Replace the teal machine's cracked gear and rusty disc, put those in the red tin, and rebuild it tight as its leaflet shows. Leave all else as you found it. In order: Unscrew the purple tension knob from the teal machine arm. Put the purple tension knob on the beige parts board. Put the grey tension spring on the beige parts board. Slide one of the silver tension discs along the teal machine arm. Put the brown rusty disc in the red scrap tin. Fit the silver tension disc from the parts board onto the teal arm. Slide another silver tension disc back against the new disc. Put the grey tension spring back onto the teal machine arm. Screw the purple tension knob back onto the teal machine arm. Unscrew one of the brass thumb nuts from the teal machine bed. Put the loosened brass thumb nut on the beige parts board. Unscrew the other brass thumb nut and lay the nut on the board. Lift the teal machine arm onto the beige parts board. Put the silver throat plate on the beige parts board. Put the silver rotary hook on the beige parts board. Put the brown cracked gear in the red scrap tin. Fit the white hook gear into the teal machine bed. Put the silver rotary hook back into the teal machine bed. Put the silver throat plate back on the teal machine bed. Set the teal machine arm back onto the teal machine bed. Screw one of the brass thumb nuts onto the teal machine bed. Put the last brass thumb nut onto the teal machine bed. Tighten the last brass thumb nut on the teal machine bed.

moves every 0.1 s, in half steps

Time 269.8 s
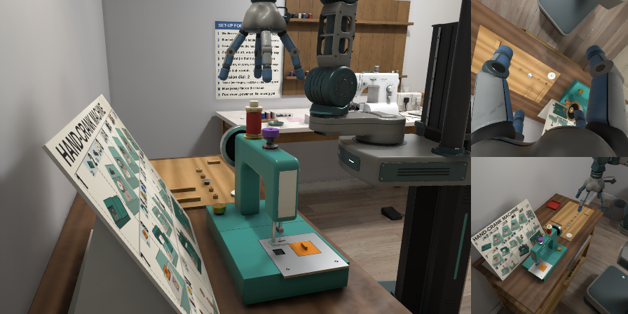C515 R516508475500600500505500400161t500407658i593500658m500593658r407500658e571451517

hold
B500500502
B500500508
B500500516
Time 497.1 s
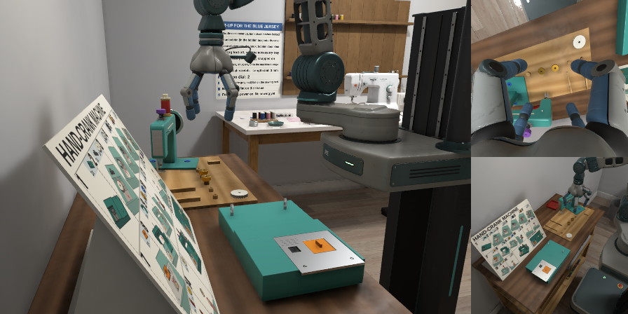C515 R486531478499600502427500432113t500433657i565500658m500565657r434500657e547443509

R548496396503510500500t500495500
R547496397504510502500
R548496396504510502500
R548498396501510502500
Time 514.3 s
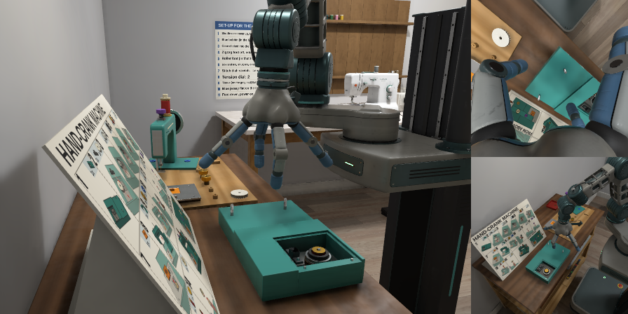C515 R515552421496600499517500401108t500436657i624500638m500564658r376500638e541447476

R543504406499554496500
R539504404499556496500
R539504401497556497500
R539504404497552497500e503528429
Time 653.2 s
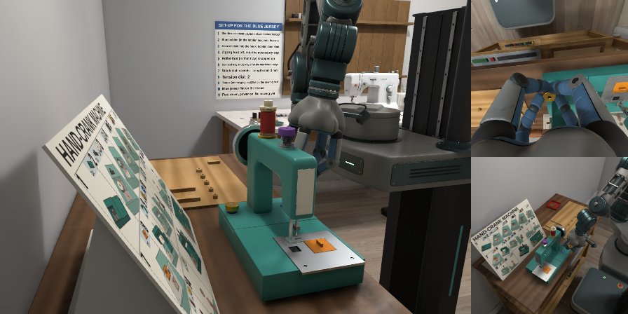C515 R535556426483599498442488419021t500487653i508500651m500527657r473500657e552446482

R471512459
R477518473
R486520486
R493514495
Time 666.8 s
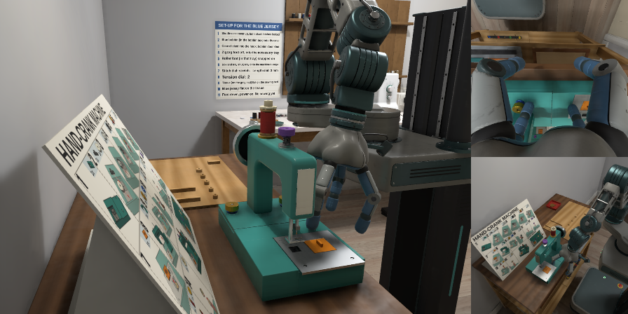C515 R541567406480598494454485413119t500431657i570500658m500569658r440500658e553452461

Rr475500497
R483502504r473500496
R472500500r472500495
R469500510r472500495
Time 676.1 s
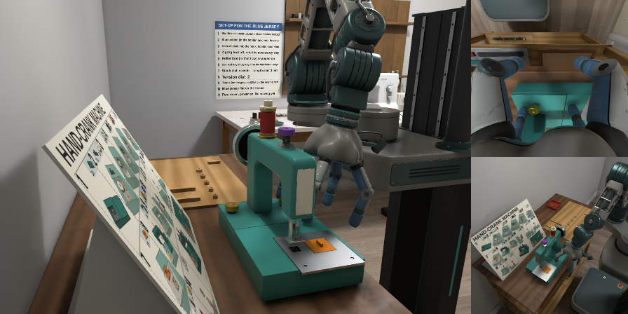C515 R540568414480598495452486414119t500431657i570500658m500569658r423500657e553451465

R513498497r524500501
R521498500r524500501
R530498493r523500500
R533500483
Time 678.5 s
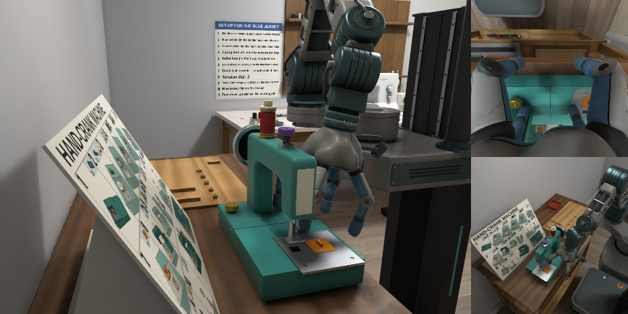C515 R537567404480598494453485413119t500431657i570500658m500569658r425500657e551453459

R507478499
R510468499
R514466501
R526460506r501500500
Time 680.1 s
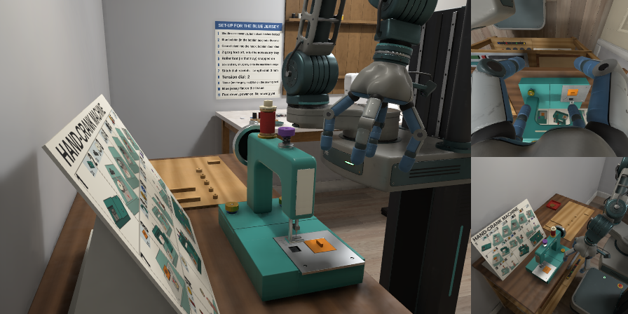C515 R559540410480598494453485413119t500431657i570500658m500569658r430500657e555444475

hold
hold
hold
hold
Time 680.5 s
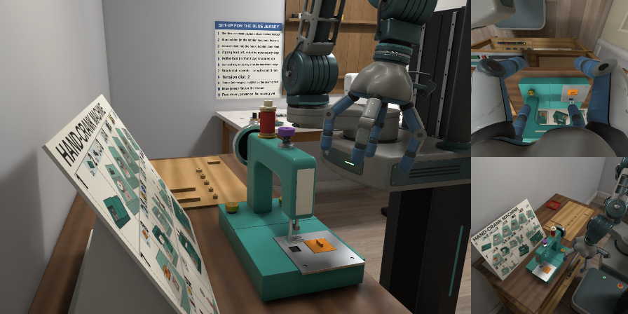C515 R559540410480598494453485413119t500431657i570500658m500569658r430500657e555444475

hold
hold
hold
hold
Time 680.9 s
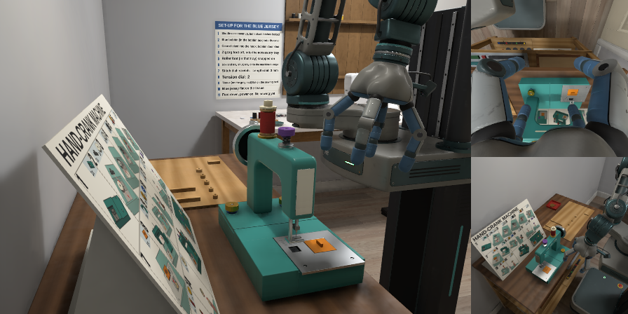C515 R559540410480598494453485413119t500431657i570500658m500569658r430500657e555444475

done
